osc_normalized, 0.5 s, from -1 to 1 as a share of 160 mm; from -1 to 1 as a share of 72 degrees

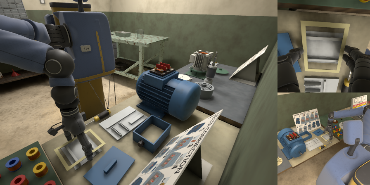R 697 -347 32, 0 0 -100, -99 -12 0, 125, tips 0 -75 177, 15 72 178, -15 73 178. Camera 1155 -418 534, -65 57 -51, 65 76 2

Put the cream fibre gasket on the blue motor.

[-0.008, 0.166, 0.463, 0.000, 0.000, 0.000, -0.45, 0.000, 0.000, 0.000, 0.000, 0.000, 0.000, 0.000, 0.000, 0.000]
